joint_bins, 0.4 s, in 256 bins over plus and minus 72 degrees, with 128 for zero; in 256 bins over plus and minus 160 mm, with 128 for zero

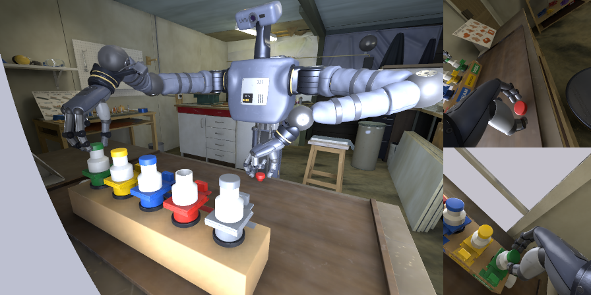R joints 86 25 -73 64 62 -67 29, 736 -147 190, 1 1 -100, 99 17 2, 29, tips 16 22 125, 23 66 126, 4 66 126, -10 43 56, -22 42 51. L joints 81 65 -106 133 70 -38 1, 362 136 36, 1 -1 -100, -34 94 -1, 40, tips 15 -19 124, 24 -73 125, 6 -74 125, -10 -40 66, -21 -39 60. Torso joints 663. Base. Camera 972 344 321, -82 -49 -29, -51 86 0

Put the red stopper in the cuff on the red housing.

133 142 124 160 123 122 151 118 127 125 128 128 135 128 129 135 128 128 127 133 128 127 131 129 128 128 129 129 127 128 80 128 125 128 128 132 128 128 132 128 128 128 128 128 128 128 123 128 128 128
